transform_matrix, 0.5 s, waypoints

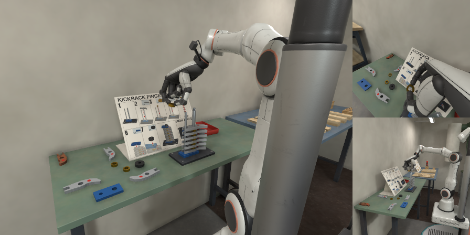R 486 -25 261, -12 30 -95, 96 26 -4, 9, tips 24 45 155, 25 87 156, 9 64 89, -14 61 79, -31 59 72. Base. Camera -156 380 451, 79 -53 -30, -55 -84 2
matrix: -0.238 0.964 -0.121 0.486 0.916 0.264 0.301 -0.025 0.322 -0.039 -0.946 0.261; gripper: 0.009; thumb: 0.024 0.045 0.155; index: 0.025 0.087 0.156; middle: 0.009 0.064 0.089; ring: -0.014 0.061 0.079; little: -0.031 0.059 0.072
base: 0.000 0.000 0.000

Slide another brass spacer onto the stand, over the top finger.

matrix: -0.003 0.999 -0.049 0.497 0.951 0.018 0.310 -0.163 0.310 -0.045 -0.950 0.271; gripper: 0.000; thumb: 0.027 0.061 0.148; index: 0.028 0.072 0.149; ring: -0.014 0.060 0.079; little: -0.030 0.059 0.072
